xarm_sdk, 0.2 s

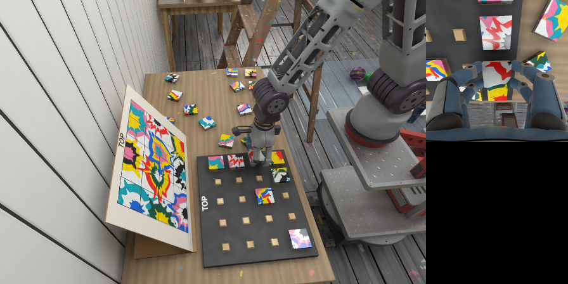R 712 73 58, 1 0 -100, 0 -100 0, 45, tips 19 -31 146, 18 30 146, -18 30 146, -18 -31 147. Camera 896 555 746, -5 -62 -78, -100 9 -1
arm.set_servo_cartesian([712.0, 72.8, 57.8, -179.8, -0.8, 0.2])
arm.set_gripper_position(303)
arm.move_thumb(18.6, -30.6, 146.3)
arm.move_index(18.4, 30.4, 146.4)
arm.move_middle(-18.4, 30.2, 146.3)
arm.move_ring(-18.4, -30.9, 146.5)

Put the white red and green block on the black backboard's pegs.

arm.set_servo_cartesian([712.7, 72.3, 44.1, -179.8, -0.8, 0.7])
arm.set_gripper_position(204)
arm.move_thumb(18.7, -21.4, 144.4)
arm.move_index(18.4, 16.3, 143.3)
arm.move_middle(-18.4, 16.3, 143.0)
arm.move_ring(-18.4, -17.0, 143.2)
